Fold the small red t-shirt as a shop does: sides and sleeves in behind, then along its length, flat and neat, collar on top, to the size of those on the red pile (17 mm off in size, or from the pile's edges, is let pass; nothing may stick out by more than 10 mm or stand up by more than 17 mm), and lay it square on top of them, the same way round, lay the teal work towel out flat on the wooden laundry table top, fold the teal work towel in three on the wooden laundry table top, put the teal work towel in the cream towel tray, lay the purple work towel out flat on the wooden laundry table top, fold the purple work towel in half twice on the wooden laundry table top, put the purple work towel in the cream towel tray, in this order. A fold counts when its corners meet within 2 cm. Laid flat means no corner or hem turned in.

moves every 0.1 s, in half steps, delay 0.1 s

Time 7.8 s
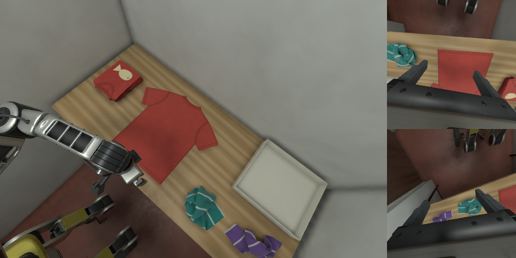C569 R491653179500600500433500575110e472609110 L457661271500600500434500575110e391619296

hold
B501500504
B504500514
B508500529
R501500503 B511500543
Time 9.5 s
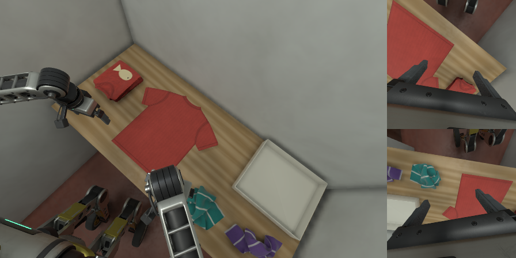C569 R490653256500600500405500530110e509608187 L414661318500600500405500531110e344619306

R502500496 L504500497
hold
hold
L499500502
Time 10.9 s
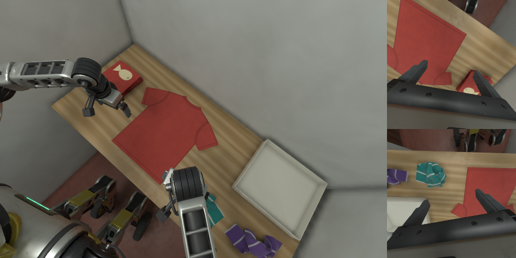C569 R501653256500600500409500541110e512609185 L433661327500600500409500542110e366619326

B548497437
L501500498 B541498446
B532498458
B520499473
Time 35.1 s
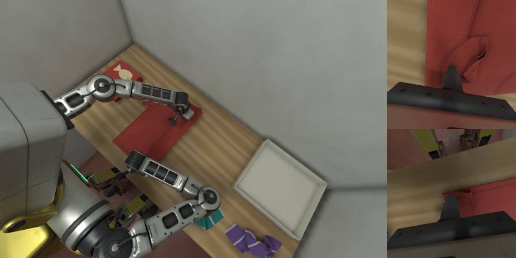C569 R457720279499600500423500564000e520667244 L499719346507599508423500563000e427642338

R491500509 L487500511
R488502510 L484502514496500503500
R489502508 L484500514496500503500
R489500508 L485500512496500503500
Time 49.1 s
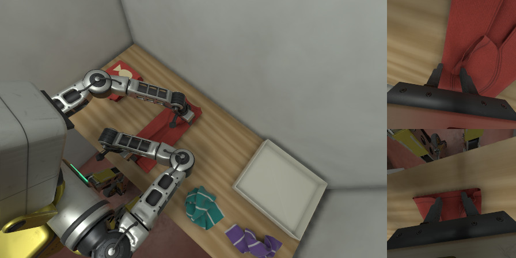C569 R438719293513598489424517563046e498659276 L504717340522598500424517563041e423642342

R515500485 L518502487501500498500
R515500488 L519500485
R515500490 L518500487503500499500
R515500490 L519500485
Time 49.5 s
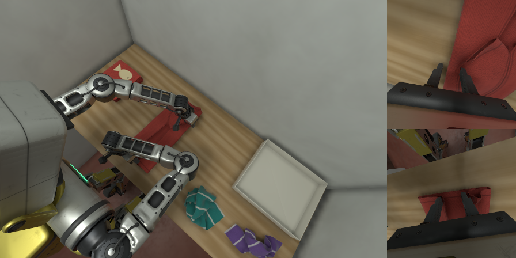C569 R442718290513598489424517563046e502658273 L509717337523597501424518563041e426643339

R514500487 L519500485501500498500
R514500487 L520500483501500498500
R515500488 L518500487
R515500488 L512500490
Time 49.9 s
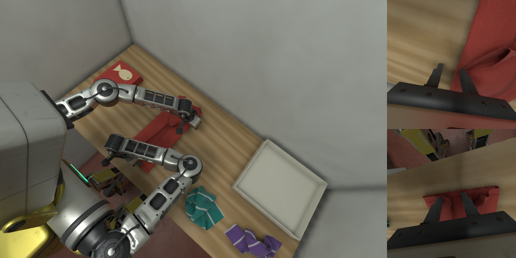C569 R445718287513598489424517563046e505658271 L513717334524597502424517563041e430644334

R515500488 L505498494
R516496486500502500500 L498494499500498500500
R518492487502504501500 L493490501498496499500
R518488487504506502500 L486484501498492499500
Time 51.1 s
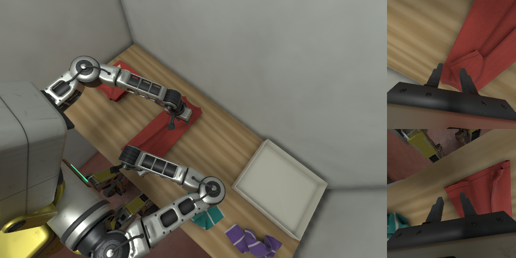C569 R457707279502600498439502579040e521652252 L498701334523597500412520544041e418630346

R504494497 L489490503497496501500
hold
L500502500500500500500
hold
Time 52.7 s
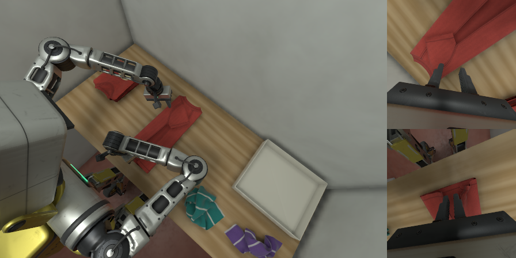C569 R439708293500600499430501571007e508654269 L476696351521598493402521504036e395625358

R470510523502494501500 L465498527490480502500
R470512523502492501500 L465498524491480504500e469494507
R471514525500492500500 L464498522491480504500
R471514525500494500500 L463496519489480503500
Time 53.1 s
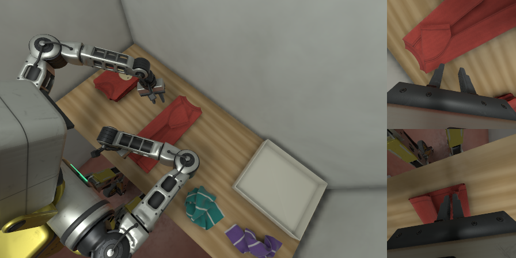C569 R433710298500600499426500568007e502655274 L468695357520597490403519488035e388625360

R472516524500494500493 L462498516489480503500
R475518518 L463498514489482503500
R478516516502496501500 L465498511492482503500
R485516512502496501500 L471498507492482503500
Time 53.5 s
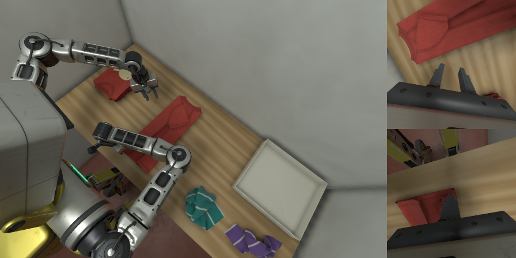C569 R427714303500600499424501565000e495657278 L460695360520597485405515472035e380626361

R492516507 L477498506495484502500
R499516502 L480500503495486502500
R504514497 L484500501496488500497
R508514493 L485500499497490501500
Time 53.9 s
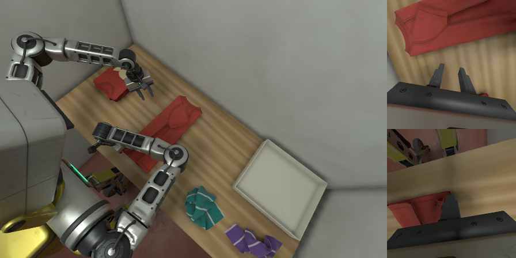C569 R426717304500600500423500564000e493658279 L455695361521596483409513461035e374626362

R509512491 L488500498497490501500
R512508490 L488500496496490500500
R512506490 L490500497495488502500
R512504490 L491500495496488503500
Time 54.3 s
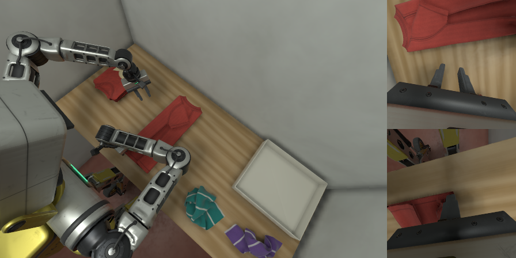C569 R428720302500600500423500564000e495659278 L452695361522596482412511453032e370626362

R512504490 L491500495497490501500
R513502489 L490500497497490501500
R513500489 L490500497496490500500
R515500490 L491500495496492500500
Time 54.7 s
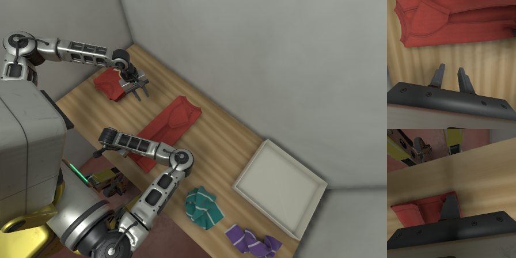C569 R430720300500600500423500564000e498659276 L450695360522596482416509447032e368626362

R514502491 L493500496497492501500
R512500490 L493500496497492501500
R512500490 L493500496497492501500
R512500490 L493500496497492501500
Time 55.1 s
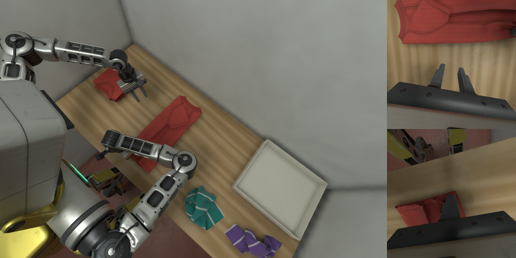C569 R433720298500600500423500564000e501659274 L449695359523595481420508441032e366626361

R512500490 L495500497497492501500
hold
L498500499
hold
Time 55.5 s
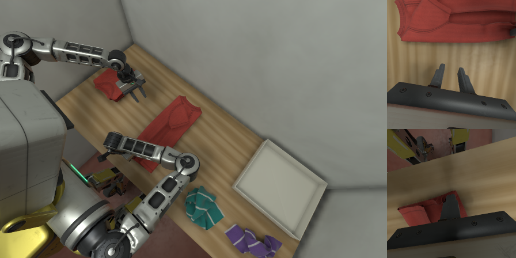C569 R435720296500600500423500564000e503659272 L447695359524595480423506437032e364626361

hold
R497500501
R495500504
R492500507
R489500508
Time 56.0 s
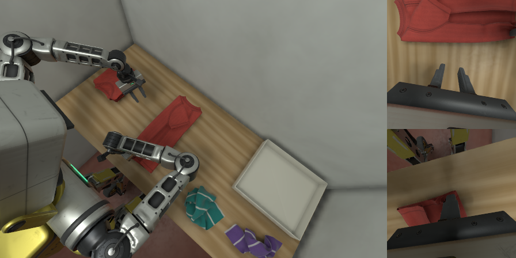C569 R435720297500600500423500564000e502659273 L447695359524595480423506437032e364626361

R488502510
R488502510
R487500511
R487500511
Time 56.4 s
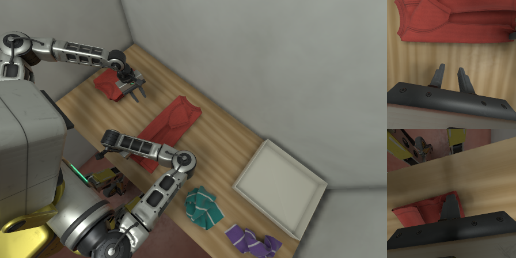C569 R432720299500600500423500564000e500659274 L447695359524595480423506437032e364626361

R488500510
R489500508
R492500507
R493500505
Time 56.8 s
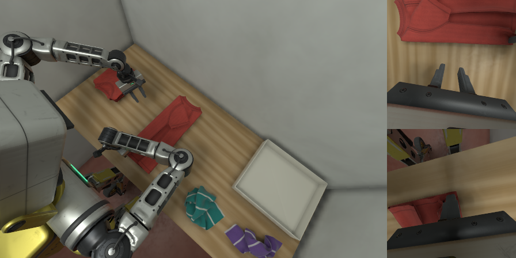C569 R430720301500600500423500564000e497659276 L447695359524595480423506437032e364626361

hold
hold
hold
R500498500
hold
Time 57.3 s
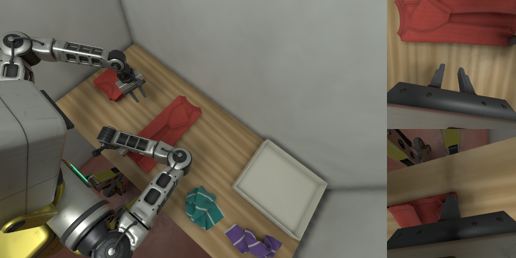C569 R429720301500600500423500564000e496659277 L447695359524595480423506437032e364626361

R500496500
R500496500
R500496500
hold
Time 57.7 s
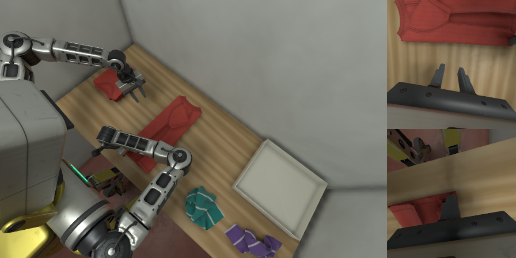C569 R429720301500600500423500564000e496659277 L447695359524595480423506437032e364626361

R506498497
R512500490
R516500486
R517500484
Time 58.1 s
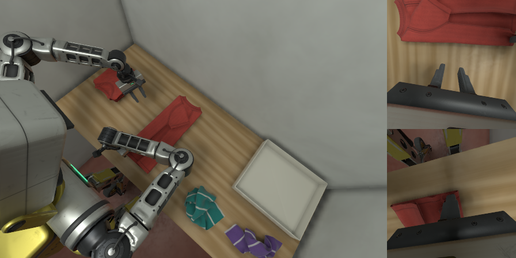C569 R430719300500600500423500564000e497659276 L447695359524595480423506437032e364626361

R518500487e516506486
R515502488 Le501492498
R512502490
R509500491
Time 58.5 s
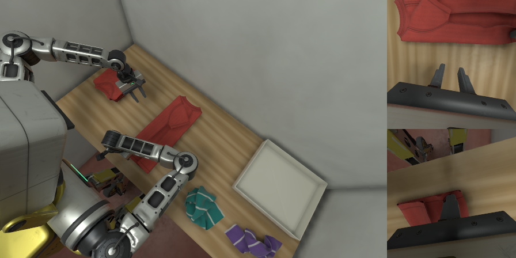C569 R434719297500600500423500564000e501659273 L447695359524595480423506437032e364625361

R508500493
R507500495
R505500496
hold
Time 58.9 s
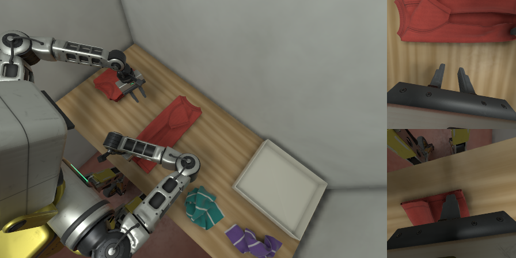C569 R435719296500600500423500564000e503659272 L447695359524595480423506437032e365625361

hold
hold
R498502504498500499500
R495502506497500496500
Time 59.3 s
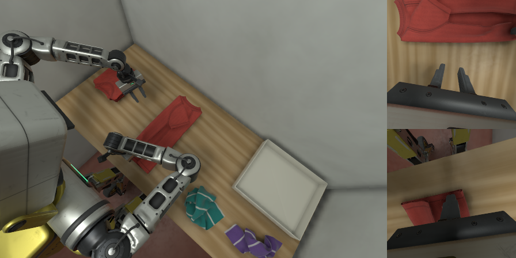C569 R436719296500600500423500564000e503659272 L447695359524595480423506437032e365625361

R489500508497500496500
R489498508497500496500
R488500510497500496500
R487500511496500495500
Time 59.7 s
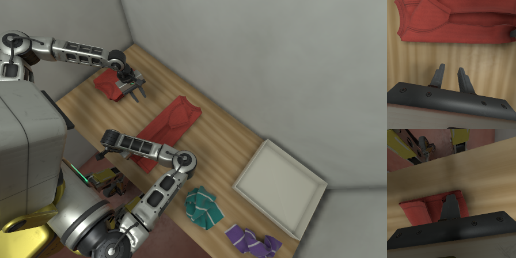C569 R434719297503600498423504564000e500659274 L447695359524595480423506437032e365625361

R485500510496500495500
R485500510496500495500
R487500511497500494500
R490500511497500494500
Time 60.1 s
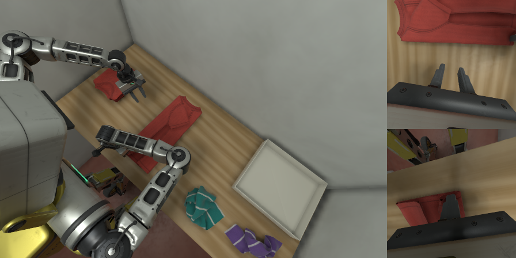C569 R431720300506600494423509564000e495659278 L447695359524595480423506437032e365625361

R491500509497500496500
R493500505497500496500
R496500503
hold
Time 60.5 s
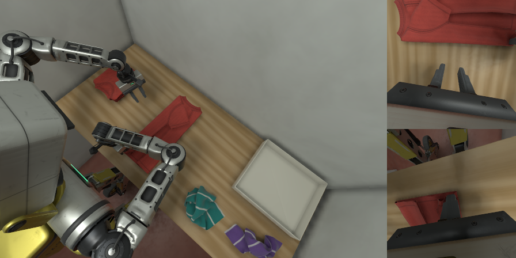C569 R429720301510599492424513563000e491658280 L447695359524595480423506437032e365625361

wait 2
R500504500496500498500
R502506501496500495500
R500508500496500495500
R501506498496500495500
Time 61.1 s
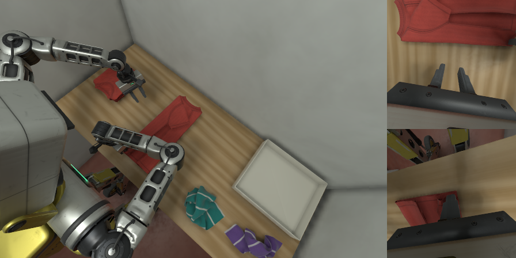C569 R429720301511599490424515563000e489658281 L447695359524595480423506437032e365625361

R501504498
R500502500500500500510
R504502497500500500509
R507502495500500500508
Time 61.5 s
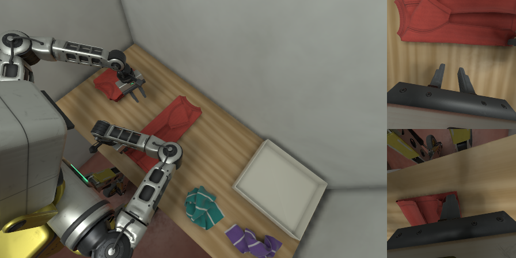C569 R429721301513598488424518563008e488659282 L447695359524595480423506437032e365625361

R508502493502500501500
R507502495503500504508
R507502495503500504500
R508502493504500505508
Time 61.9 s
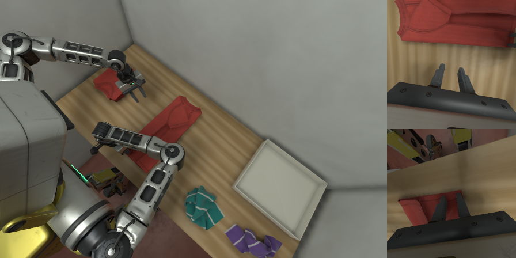C569 R430720300512599490424516563024e491658281 L447695359524595480423506437032e365625361

R508502493504500505500
R508504493504500505508
R508502493503500504500
R508502493503500504508
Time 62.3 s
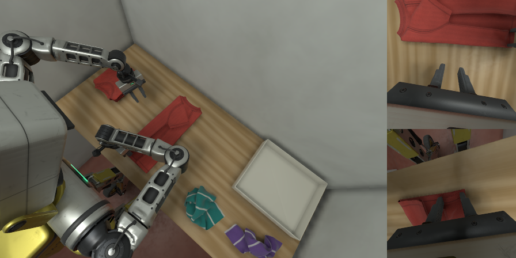C569 R432720299509599493423511563040e494658278 L447695359524595480423506437032e365625361

R507502495503500504500
R507504495501500503508
R508502493502500501500
R508502493502500501508
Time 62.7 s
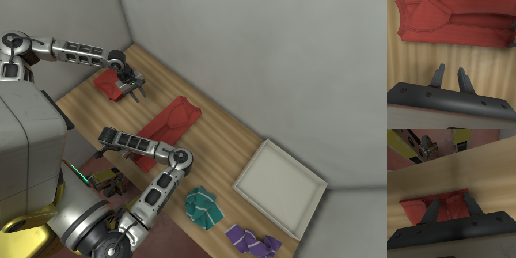C569 R433720298506600495423508563056e497659276 L447695359524595480423506437032e365625361

R510502494
R508502493
R505502496500500500500
hold
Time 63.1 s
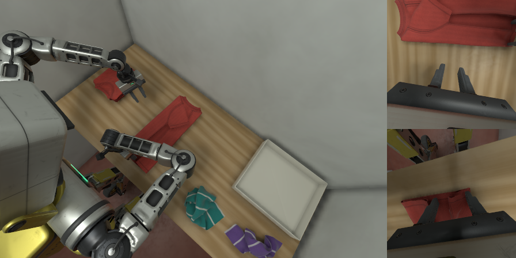C569 R435720296505600496423506564064e500659275 L447695359524595480423506437032e365625361

hold
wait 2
R503498499500500500500 L499502497
R503494499500500500497 L498504495
R503492499500502500497 L498504490500498500500
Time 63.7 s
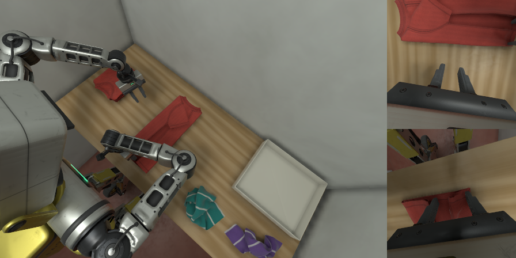C569 R435720296504600496423506564064e500659274 L447695358524595480423506437032e365625361

R501490498502502501500 L498506487
R501488498502504501500 L498506487500496500500
R501486498501506503500 L495508484497496501503
R504488497501506503500 L494508481
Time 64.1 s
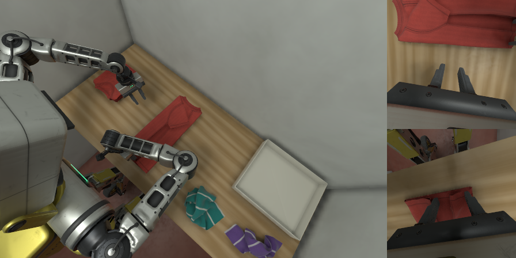C569 R435719296504600497424505564061e501658274 L447696356524595481423506436032e364625361

R506490497502508501496 L494510477499496502500
R507490495504510502500 L493512474
R508490493503512504497 L493512471500496500500
R512490490503518504500 L492512469498494499500
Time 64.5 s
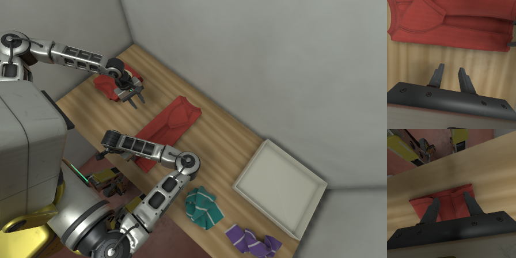C569 R437716295502600498428503570057e503657272 L445698351524595480425505434035e363625361

R514490487503522504500 L491512466497494501500
R517492484504524505500 L489514465497494501500
R520494483504526505495 L490514463497494501500
R521494482503530506500 L488514462497494501500
